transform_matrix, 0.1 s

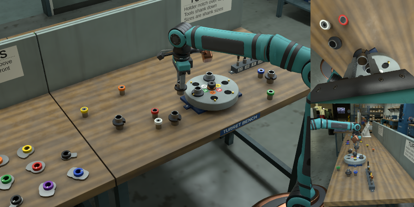R 602 265 127, 0 1 -100, 96 -28 0, 31. Base. Camera -675 1038 1102, 72 -37 -59, -47 -88 -3
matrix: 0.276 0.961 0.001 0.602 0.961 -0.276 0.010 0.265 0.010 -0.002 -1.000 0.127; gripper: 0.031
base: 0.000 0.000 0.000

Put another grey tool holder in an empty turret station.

matrix: 0.454 0.891 0.007 0.632 0.891 -0.454 -0.002 0.206 0.001 0.007 -1.000 0.130; gripper: 0.000
